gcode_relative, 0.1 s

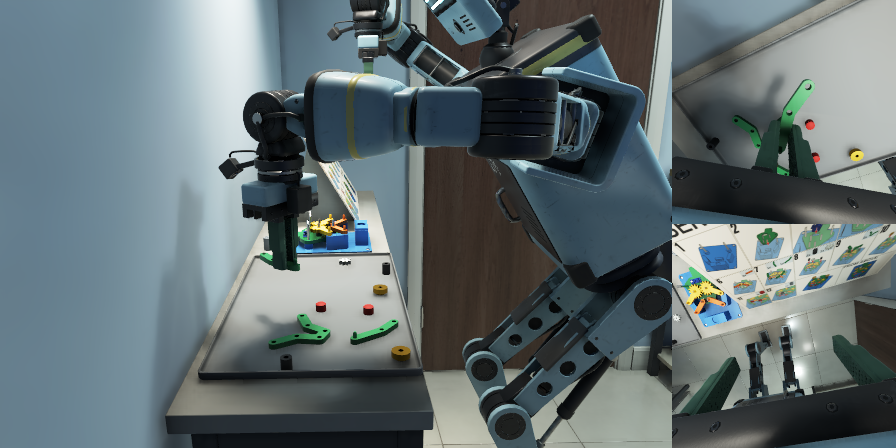R 398 -169 1145, 0 0 -100, 0 -100 0, 110. L 527 438 921, 0 0 -100, -56 -83 0, 12. Base. Camera 406 1185 1181, 6 -96 -27, -100 -5 -3

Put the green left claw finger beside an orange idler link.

T2 G91 G1 X-6.4 Y-25.3 Z0.1 A0.1 B0.1 C5.5 S0.3
